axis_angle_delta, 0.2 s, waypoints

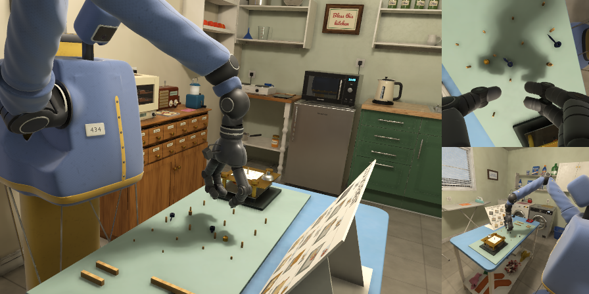R 670 -25 80, -1 0 -100, -95 32 1, 40, tips 0 -37 162, 15 25 160, -15 27 160. Base. Camera 1141 -782 472, -53 81 -26, 82 57 8

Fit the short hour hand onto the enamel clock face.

position: 0.1 -3.5 -3.1; rotation: 0.02 0.00 1.00 17.9; gripper: 2.6; thumb: 0.0 1.1 -0.3; index: 0.0 -0.3 0.0; middle: 0.0 -0.4 0.0
base: 0.0 0.0 0.0
